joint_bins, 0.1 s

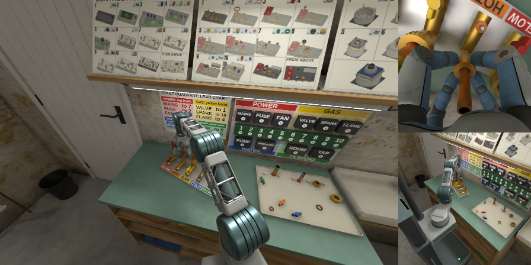R joints -32 -4 51 56 0 73 -15, 613 392 90, 0 0 -100, 62 78 0, 31, tips 0 -26 158, 26 0 157, 0 25 158, -24 0 158. Torso joints 551. Base. Camera 25 180 736, 78 15 -61, 19 -98 0

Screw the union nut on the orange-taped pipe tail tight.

124 133 128 128 128 128 161 21 128 134 125 120 128 122 128 120 122 136 128 122 128 128 128 128
